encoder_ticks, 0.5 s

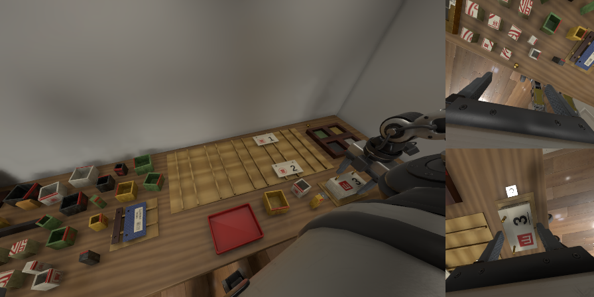R joints 46 124 -91 116 -84 46 -87, 144 -538 58, 0 0 -100, -98 22 0, 68. L joints 89 85 -89 134 90 -90 49, 300 312 154, 0 0 -100, 0 -100 0, 110. Torso joints 410. Base. Head -31 45. Camera 110 -42 486, 60 -36 -71, -52 -86 0
2577,3453,1011,3372,1095,2570,1056,68,3061,3015,1031,3574,3069,1026,2608,110,410,0,0,2048,1694,2561

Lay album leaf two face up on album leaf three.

2578,3476,1038,3386,1110,2596,1050,71,3062,3015,1032,3574,3070,1025,2607,110,410,0,0,2048,1695,2561
